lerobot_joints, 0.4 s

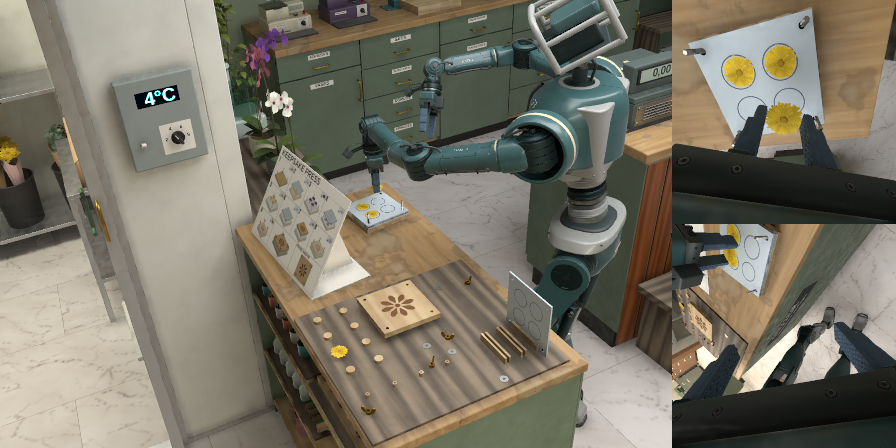R joints 93 34 -96 74 -54 74 -160, 526 -93 1069, -16 55 -82, 19 -80 -57, 110. L joints 75 12 -74 50 -109 91 74, 599 118 957, -2 0 -100, 62 -78 -1, 39. Torso joints 474. Base. Camera -448 1700 2034, 52 -67 -54, -82 -57 -9
{"right_j1.pos": 92.6, "right_j2.pos": 33.9, "right_j3.pos": -96.0, "right_j4.pos": 74.3, "right_j5.pos": -53.6, "right_j6.pos": 73.5, "right_j7.pos": -159.7, "right_grip.pos": 100, "left_j1.pos": 74.8, "left_j2.pos": 12.4, "left_j3.pos": -74.2, "left_j4.pos": 50.0, "left_j5.pos": -108.8, "left_j6.pos": 90.5, "left_j7.pos": 73.9, "left_grip.pos": 36, "t1.pos": 473.8, "forward.pos": 0.0, "left.pos": 0.0, "turn_left.pos": 0.0}

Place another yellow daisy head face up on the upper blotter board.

{"right_j1.pos": 92.5, "right_j2.pos": 34.0, "right_j3.pos": -96.0, "right_j4.pos": 74.3, "right_j5.pos": -53.5, "right_j6.pos": 73.6, "right_j7.pos": -159.8, "right_grip.pos": 100, "left_j1.pos": 74.8, "left_j2.pos": 10.3, "left_j3.pos": -74.7, "left_j4.pos": 47.3, "left_j5.pos": -109.6, "left_j6.pos": 89.3, "left_j7.pos": 73.9, "left_grip.pos": 33, "t1.pos": 473.8, "forward.pos": 0.0, "left.pos": -0.2, "turn_left.pos": 0.0}
